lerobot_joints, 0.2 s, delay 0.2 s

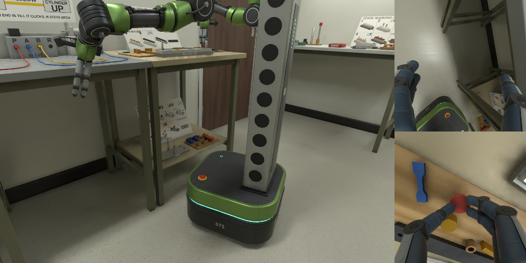R joints 9 -13 123 -37 -92 -119, 380 -339 904, 0 -1 -100, -21 98 -1, 17, tips 0 -17 145, 12 17 146, -12 17 147. L joints 68 7 80 61 -91 65, 387 587 823, 44 6 -90, 72 -62 31, 126, tips 0 75 145, 12 -74 147, -12 -74 147. Torso joints 679. Base. Camera -309 1108 974, 42 -82 -39, -89 -46 1
{"right_j1.pos": 9.4, "right_j2.pos": -13.0, "right_j3.pos": 122.8, "right_j4.pos": -37.4, "right_j5.pos": -91.8, "right_j6.pos": -118.7, "right_grip.pos": 13, "right_thumb_x.pos": 0.0, "right_thumb_y.pos": -17.0, "right_thumb_z.pos": 145.3, "right_index_x.pos": 11.5, "right_index_y.pos": 17.1, "right_index_z.pos": 146.5, "right_middle_x.pos": -11.5, "right_middle_y.pos": 16.9, "right_middle_z.pos": 147.1, "left_j1.pos": 68.4, "left_j2.pos": 7.5, "left_j3.pos": 80.2, "left_j4.pos": 60.8, "left_j5.pos": -91.0, "left_j6.pos": 65.5, "left_grip.pos": 100, "left_thumb_x.pos": 0.0, "left_thumb_y.pos": 75.2, "left_thumb_z.pos": 145.4, "left_index_x.pos": 11.5, "left_index_y.pos": -74.1, "left_index_z.pos": 146.5, "left_middle_x.pos": -11.5, "left_middle_y.pos": -74.1, "left_middle_z.pos": 146.5, "t1.pos": 678.6, "forward.pos": 0.0, "left.pos": 0.0, "turn_left.pos": 0.0}

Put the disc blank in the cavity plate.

{"right_j1.pos": 4.4, "right_j2.pos": -15.5, "right_j3.pos": 129.8, "right_j4.pos": -38.7, "right_j5.pos": -92.6, "right_j6.pos": -117.5, "right_grip.pos": 1, "right_thumb_x.pos": 0.0, "right_thumb_y.pos": -6.8, "right_thumb_z.pos": 141.3, "right_index_x.pos": 11.5, "right_index_y.pos": 8.2, "right_index_z.pos": 143.3, "right_middle_x.pos": -11.5, "right_middle_y.pos": 7.8, "right_middle_z.pos": 143.9, "left_j1.pos": 68.4, "left_j2.pos": 7.4, "left_j3.pos": 80.2, "left_j4.pos": 60.8, "left_j5.pos": -91.1, "left_j6.pos": 65.4, "left_grip.pos": 100, "left_thumb_x.pos": 0.0, "left_thumb_y.pos": 75.2, "left_thumb_z.pos": 145.4, "left_index_x.pos": 11.5, "left_index_y.pos": -74.1, "left_index_z.pos": 146.5, "left_middle_x.pos": -11.5, "left_middle_y.pos": -74.1, "left_middle_z.pos": 146.5, "t1.pos": 678.6, "forward.pos": 0.0, "left.pos": 0.0, "turn_left.pos": 0.0}
